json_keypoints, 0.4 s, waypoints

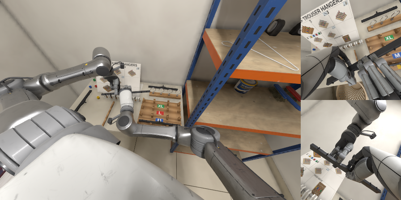R 399 407 1126, 62 51 -59, 46 38 81, 9, tips 16 37 134, 25 63 136, 7 63 135, -11 63 131. L 370 450 1115, -40 -40 -83, -61 -56 56, 6, tips 17 -36 122, 19 -67 123, 7 -48 68, -11 -47 60. Base. Head 33 51. Camera 118 47 1593, 53 34 -78, 55 -84 0
{"right": {"points": [323.9, 345.9, 1197.3, 392.1, 401.8, 1114.5, 405.5, 412.8, 1138.2], "thumb": [16.4, 37.3, 134.2], "index": [24.9, 62.7, 135.5], "middle": [6.6, 62.8, 135.4], "ring": [-11.0, 63.4, 131.2]}, "left": {"points": [417.2, 497.3, 1214.3, 361.7, 442.3, 1122.3, 377.3, 456.7, 1107.8], "thumb": [17.3, -35.8, 121.6], "index": [19.4, -67.0, 123.4], "middle": [6.7, -48.4, 67.8], "ring": [-10.8, -46.8, 60.4]}, "base": [0.0, 0.0, 0.000], "head": [0.577, 0.888]}

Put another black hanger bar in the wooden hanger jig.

{"right": {"points": [324.0, 345.9, 1197.3, 394.4, 403.5, 1118.3, 403.5, 411.0, 1134.4], "thumb": [18.8, 61.0, 125.0], "index": [22.8, 48.7, 130.1], "middle": [6.2, 54.3, 132.0], "ring": [-11.0, 57.1, 131.3]}, "left": {"points": [417.3, 497.3, 1214.4, 363.7, 443.8, 1120.8, 375.8, 455.0, 1109.6], "thumb": [20.3, -60.8, 111.5], "index": [23.5, -41.9, 108.4], "middle": [6.7, -48.2, 67.5]}}
